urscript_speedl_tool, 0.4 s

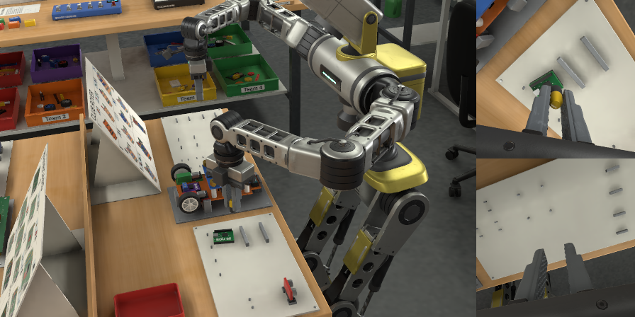R -156 797 1674, 0 100 0, -14 0 99, 23. L -54 852 1177, 0 100 0, 76 0 -65, 15. Base. Camera 948, -2 53 85, 100 5 0

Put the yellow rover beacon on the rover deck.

speedl(in_tool([0.000, 0.000, 0.000, 0.00, 0.00, 0.00]), a=5) # right
rq_move(202) # right
speedl(in_tool([0.097, -0.163, -0.042, 0.00, 0.01, -0.65]), a=5) # left
rq_move(255) # left
set_base([0.000, 0.000, 0.000])
